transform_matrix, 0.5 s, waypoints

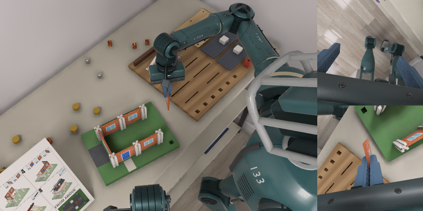R 385 -275 176, -5 13 -99, 94 35 0, 3. L 349 187 261, 0 0 -100, 0 -100 0, 110. Base. Camera 295 368 1114, 10 -53 -84, -98 -18 0
right matrix: -0.346 0.937 -0.052 0.385 0.927 0.350 0.134 -0.275 0.144 -0.002 -0.990 0.176; gripper: 0.003
left matrix: 1.000 0.000 0.000 0.349 0.000 -1.000 0.001 0.187 0.000 -0.001 -1.000 0.261; gripper: 0.110
base: 0.000 0.000 0.000

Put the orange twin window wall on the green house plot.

right matrix: -0.626 0.776 -0.085 0.417 0.769 0.631 0.101 -0.198 0.132 -0.002 -0.991 0.174; gripper: 0.000
left matrix: 1.000 0.000 0.000 0.349 0.000 -1.000 0.000 0.187 0.000 0.000 -1.000 0.261
